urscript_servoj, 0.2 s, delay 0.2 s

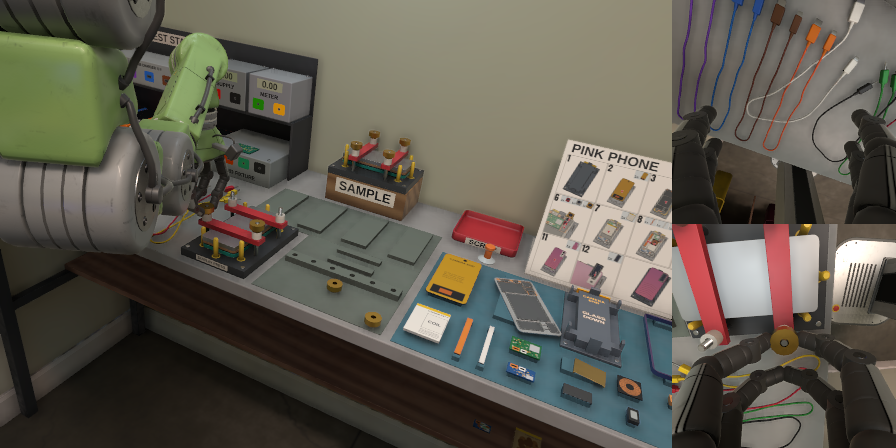R joints -35 0 60 49 126 141 -23, 461 73 79, 0 0 -100, -100 -7 0, 19, tips 17 -17 146, 18 18 146, -18 4 141, -18 -5 141. L joints 34 10 75 23 128 138 -147, 496 480 146, 0 0 -100, 50 -87 0, 126, tips 18 74 147, 18 -74 147, -18 -74 147, -18 74 147. Torso joints 741. Base. Camera -122 -545 498, 77 43 -46, 54 -84 11
servoj([-0.6159, 0.0072, 1.0465, 0.8537, 2.1957, 2.4551, -0.4076]) # right
rq_move(216) # right
set_thumb([0.017, -0.017, 0.146]) # right
set_index([0.018, 0.018, 0.146]) # right
set_middle([-0.018, 0.004, 0.141]) # right
set_ring([-0.018, -0.005, 0.141]) # right
servoj([0.5959, 0.1659, 1.3166, 0.3992, 2.2292, 2.4031, -2.5592]) # left
rq_move(0) # left
set_thumb([0.018, 0.074, 0.147]) # left
set_index([0.018, -0.074, 0.147]) # left
set_middle([-0.018, -0.074, 0.147]) # left
set_ring([-0.018, 0.074, 0.147]) # left
set_torso([0.741])
set_base([0.000, 0.000, 0.0000])

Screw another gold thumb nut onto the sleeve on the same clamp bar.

servoj([-0.5922, 0.1083, 0.8597, 0.9852, 2.1176, 2.5493, 0.3859]) # right
rq_move(246) # right
set_thumb([0.018, 0.016, 0.127]) # right
set_index([0.018, -0.027, 0.117]) # right
set_middle([-0.018, -0.026, 0.120]) # right
set_ring([-0.018, 0.024, 0.121]) # right
servoj([0.5968, 0.1664, 1.3154, 0.3990, 2.2300, 2.4025, -2.5595]) # left
set_base([0.000, 0.000, 0.0001])
